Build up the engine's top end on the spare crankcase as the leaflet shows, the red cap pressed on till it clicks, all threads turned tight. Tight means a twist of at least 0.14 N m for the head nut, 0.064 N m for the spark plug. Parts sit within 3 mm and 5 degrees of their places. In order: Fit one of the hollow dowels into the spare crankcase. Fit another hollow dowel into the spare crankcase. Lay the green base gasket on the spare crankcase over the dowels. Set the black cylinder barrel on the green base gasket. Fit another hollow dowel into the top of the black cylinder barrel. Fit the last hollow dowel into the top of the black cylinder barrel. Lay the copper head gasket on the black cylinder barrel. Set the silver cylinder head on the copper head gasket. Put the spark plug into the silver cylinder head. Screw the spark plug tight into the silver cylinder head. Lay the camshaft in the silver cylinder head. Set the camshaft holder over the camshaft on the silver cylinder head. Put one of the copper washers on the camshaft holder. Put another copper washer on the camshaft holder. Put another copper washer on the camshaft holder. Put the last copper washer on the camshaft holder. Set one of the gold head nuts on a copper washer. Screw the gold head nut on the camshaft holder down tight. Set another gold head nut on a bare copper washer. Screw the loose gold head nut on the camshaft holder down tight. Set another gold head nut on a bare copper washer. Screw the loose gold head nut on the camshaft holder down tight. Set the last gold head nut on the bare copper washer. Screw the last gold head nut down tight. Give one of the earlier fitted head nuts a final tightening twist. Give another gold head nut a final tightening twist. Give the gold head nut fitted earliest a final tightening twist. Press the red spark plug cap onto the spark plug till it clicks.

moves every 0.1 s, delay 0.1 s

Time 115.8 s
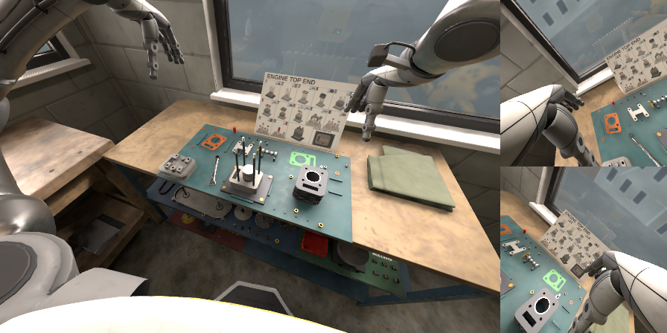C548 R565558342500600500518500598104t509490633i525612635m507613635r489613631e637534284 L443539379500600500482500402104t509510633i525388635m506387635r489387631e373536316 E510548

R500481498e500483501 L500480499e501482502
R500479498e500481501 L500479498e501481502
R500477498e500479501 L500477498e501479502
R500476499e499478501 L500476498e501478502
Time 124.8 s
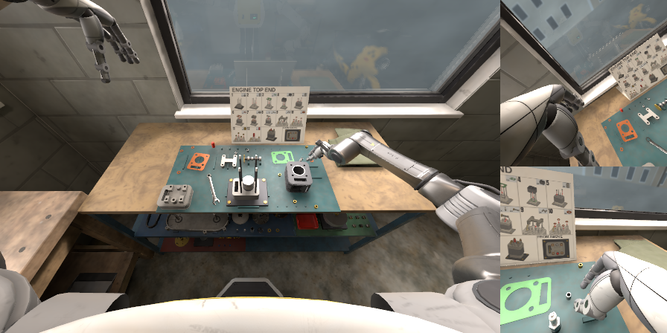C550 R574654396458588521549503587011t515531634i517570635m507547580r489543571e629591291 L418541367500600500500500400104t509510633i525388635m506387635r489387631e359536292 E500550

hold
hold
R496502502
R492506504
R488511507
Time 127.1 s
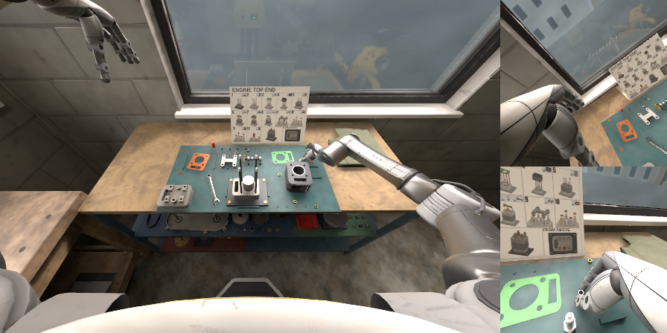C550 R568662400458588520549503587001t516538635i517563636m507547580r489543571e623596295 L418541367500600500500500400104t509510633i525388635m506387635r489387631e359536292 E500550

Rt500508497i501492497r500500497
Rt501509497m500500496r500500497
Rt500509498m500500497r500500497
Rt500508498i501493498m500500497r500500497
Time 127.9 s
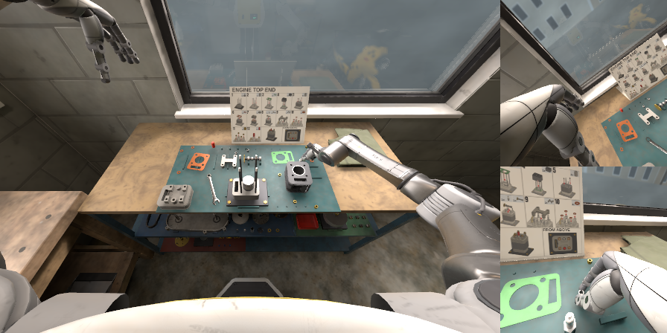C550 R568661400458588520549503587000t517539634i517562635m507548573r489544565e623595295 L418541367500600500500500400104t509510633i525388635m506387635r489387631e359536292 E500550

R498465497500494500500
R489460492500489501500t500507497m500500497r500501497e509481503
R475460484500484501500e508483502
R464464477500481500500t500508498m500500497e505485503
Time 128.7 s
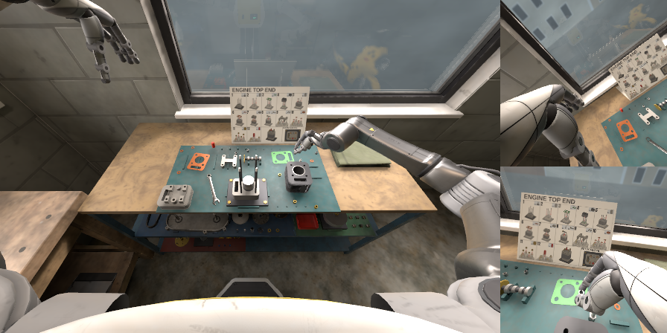C550 R548633387453588503512503599000t517539634i517562635m507549568r489546560e629582297 L418541367500600500500500400104t509510633i525388635m506387635r489387631e359537292 E500550

R457469472499480500500
R457469472499481501500
R457469472500481501500
R456469472500480501500
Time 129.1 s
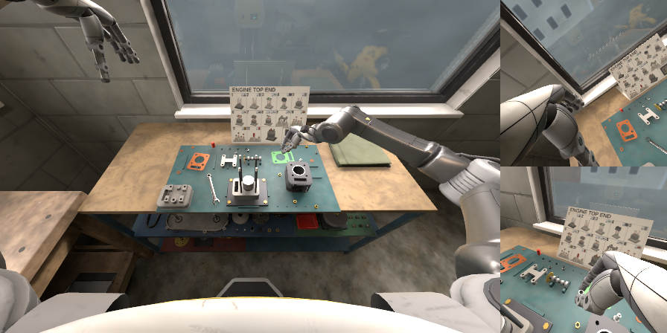C550 R530620375454588490484503599000t517539634i517562635m507549568r489546560e626577303 L418541367500600500500500400104t509510633i525388635m506387635r489387631e360536292 E500550

R457469472499480501500
R459470473499481500500
R462473475500483500500
R470483481500487501500
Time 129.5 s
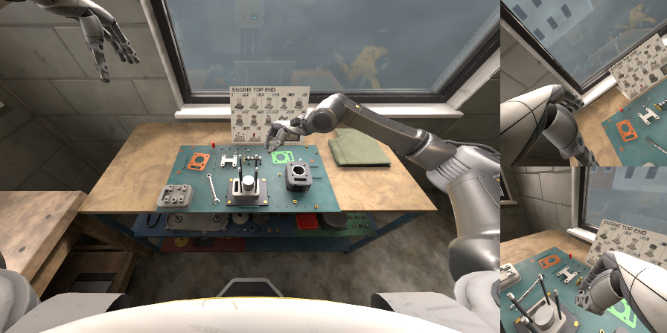C550 R513608363459588478458503591000t517539634i517562635m507549568r489546560e619574311 L418541367500600500500500400104t509510633i525388635m506387635r489387631e360536292 E500550

R482497488499492501500
R492504494499496501500
R499503497
hold
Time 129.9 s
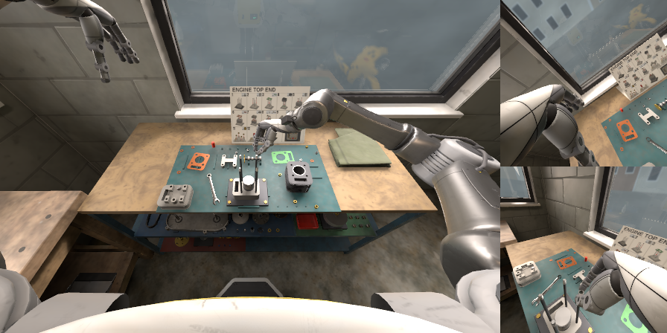C550 R506607359461588473449504586000t517539634i517562635m507549568r489546560e616575313 L418541367500600500500500400104t509510633i525388635m506387635r489387631e360536292 E500550

hold
hold
hold
hold
hold
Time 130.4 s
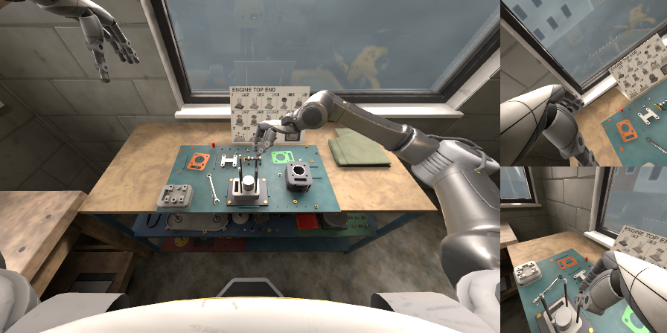C550 R506607359461588473449503586000t517539634i517562635m507549568r489546560e616576313 L418541367500600500500500400104t509510633i525388635m506387635r489387631e360536292 E500550

hold
R501502498
R500503497
R500502498
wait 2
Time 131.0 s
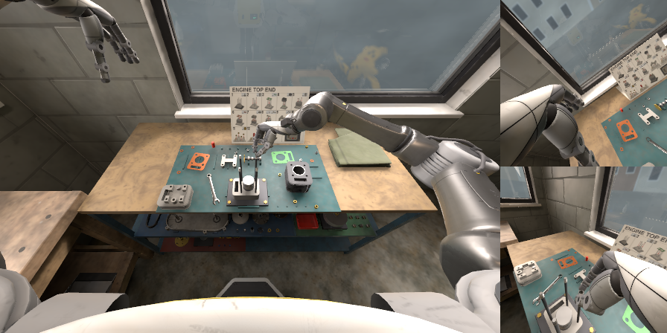C550 R506608359461588473449503586000t517539634i517562635m507549568r489546560e616576313 L418541367500600500500500400104t509510633i525388635m506387635r489387631e360536292 E500550

hold
R500502498
R500504498
R500506498
R501508499
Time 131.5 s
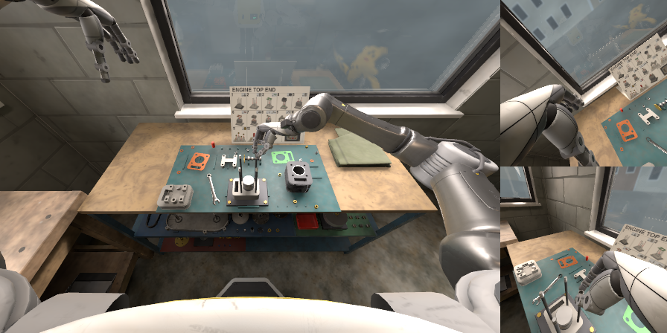C550 R506609358461588473449503586000t517539634i517562635m507549568r489546560e616577313 L418541367500600500500500400104t509510633i525388635m506387635r489387631e360536292 E500550

R501514499
R501521499
R500527499
R501530498
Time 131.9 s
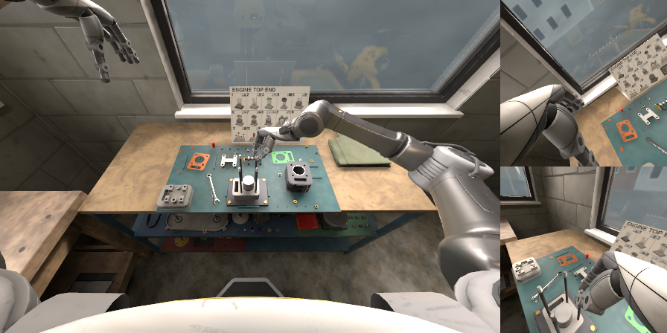C550 R506619358461588473449504586000t517539634i517562635m507549568r489546560e616582311 L418541367500600500500500400104t509510633i525388635m506387635r489387631e360536292 E500550

R501530499501500500500
R501531499
R500531498
R500530498
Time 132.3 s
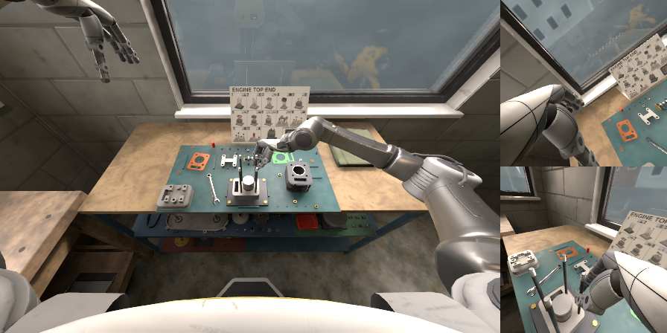C550 R506630358461588473448503586000t517539634i517562635m507549568r489546560e615589308 L418541367500600500500500400104t509510633i525388635m506387635r489387631e360536292 E500550

R501531499
R501530499
R501526499
R501520499
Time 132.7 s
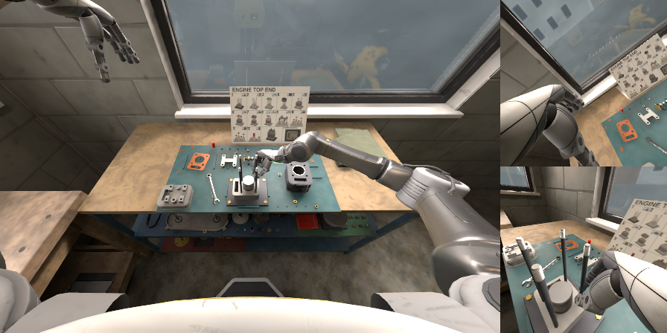C550 R506643358461588473448503586000t517539634i517562635m507549568r489546560e613595306 L418541367500600500500500400104t509510633i525388635m506387635r489387631e360536292 E500550

R500515498
R500509498
R501504499
hold
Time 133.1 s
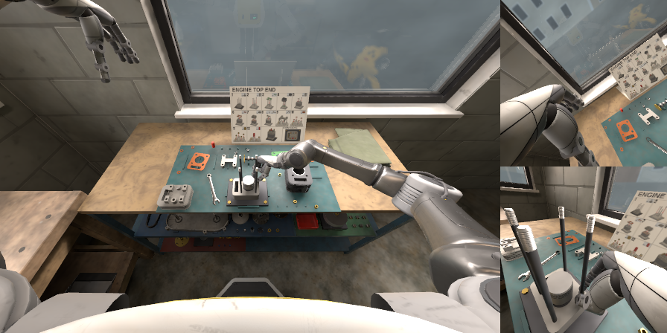C550 R506649358461588473448503586000t517539634i517562635m507549568r489546560e612597305 L418541367500600500500500400104t509510633i525388635m506387635r489387631e360536292 E500550

hold
Rt500504499i501496499
Rt500499500i500499500
Ri500501500
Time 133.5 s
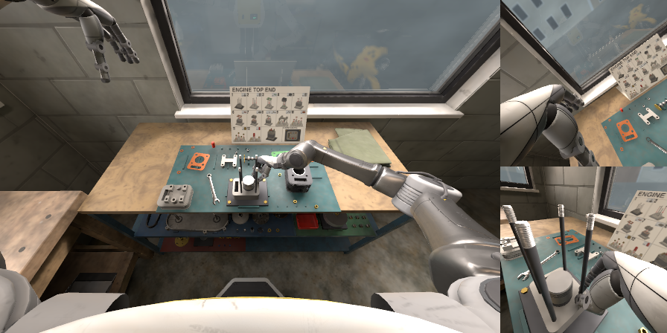C550 R506649358461588473449503586001t517539634i517563635m507549568r489546560e612597305 L418541367500600500500500400104t509510633i525388635m506387635r489387631e360536292 E500550

hold
Rt500499500i500501500
Ri500502500
Rt499495500i499506500m500500501r500500501
Rt499495500i499508500m500501504r500498505
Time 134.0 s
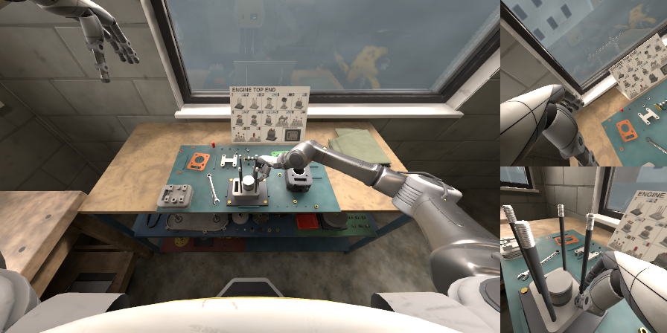C550 R506649358461588473449503586003t516537634i517564635m507549568r489546560e612597305 L418541367500600500500500400104t509510633i525388635m506387635r489387631e360536292 E500550

Rt499495500i498508500m500499507r500499506
Ri499507500m500499504r500499506
R502498501t500498500i500501500m500498507r500499506
R506494503i500498500m500498504r500499505
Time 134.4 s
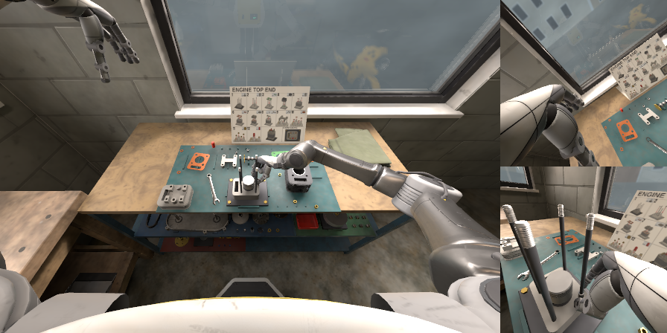C550 R506649359461588473449503586012t516532634i516573635m507548574r489545567e612597305 L418541367500600500500500400104t509510633i525388635m506387635r489387631e360536292 E500550

R513490507m500499504
R521486512m499500502
R525483516
R527482517m500501502
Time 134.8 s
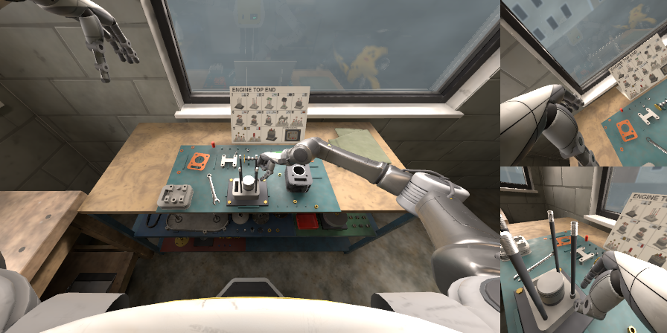C550 R512645363461588473449503586011t515531634i516571635m507546579r489544571e616593304 L418541367500600500500500400104t509510633i525388635m506387635r489387631e360536292 E500550

R523485514
R517490510
R510494505
R504497501
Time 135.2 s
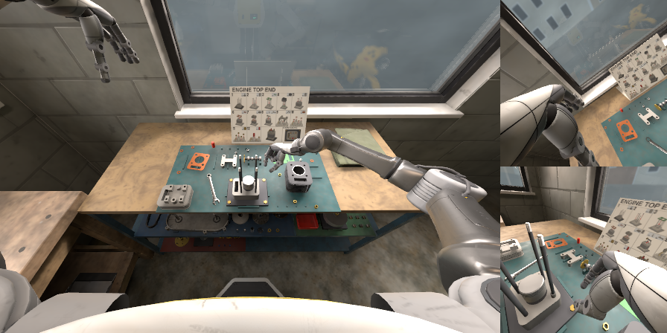C550 R521640369461588473449503586011t515531634i516571635m507547580r489544571e618591303 L418541367500600500500500400104t509510633i525388635m506387635r489387631e360536292 E500550

hold
R500499499
hold
R500496499
R500489499
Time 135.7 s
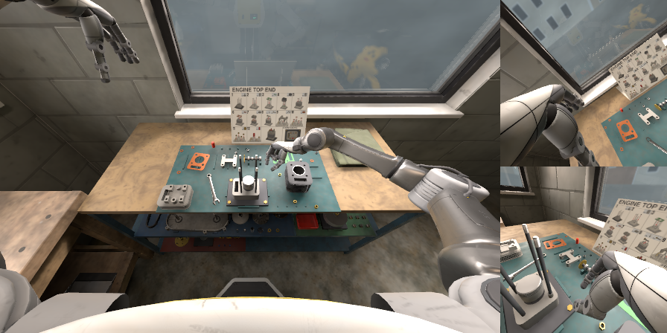C550 R521639369461588473449503586011t515531634i516571635m507547580r489544571e619590304 L418541367500600500500500400104t509510633i525388635m506387635r489387631e360536292 E500550

R501479499
R501468499
R500458499
R500451499
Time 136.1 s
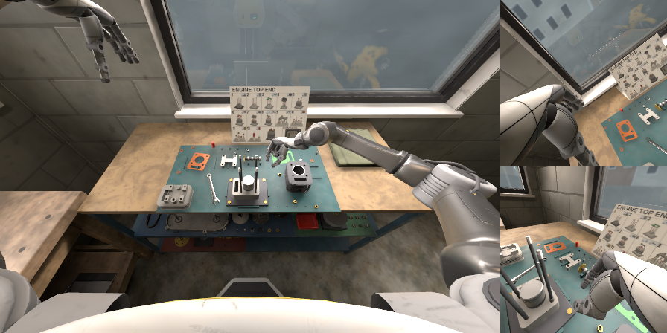C550 R521629369461588474449503586011t515531634i516571635m507547580r489544571e621584305 L418541367500600500500500400104t509510633i525388635m506387635r489387631e360536292 E500550

R500446499
R500445499
R500448498
R501454499
